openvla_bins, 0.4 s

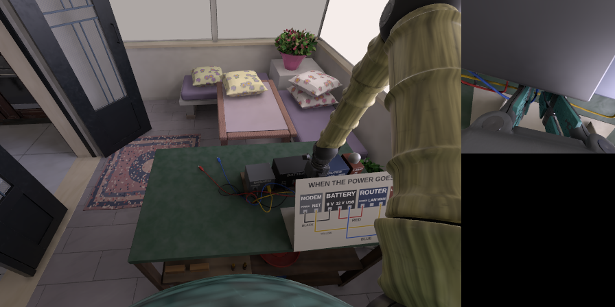R 360 147 964, 1 71 71, 99 -11 10, 16. Base. Head -12 45. Camera 852, 0 -71 -71

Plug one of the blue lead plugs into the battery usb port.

129 128 127 128 128 128 1 128 128 128 128 128
